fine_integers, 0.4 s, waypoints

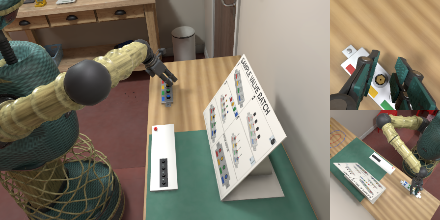R 622 233 52, 41 34 -85, 64 -77 0, 30. Base. Camera 839 -838 766, -18 75 -64, 98 15 -10
62158,23295,5183,-26827,-9709,-7738,2987,0,0,0

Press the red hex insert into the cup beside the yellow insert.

62038,19838,8446,-27325,-8749,-7889,2986,-18,4,-1
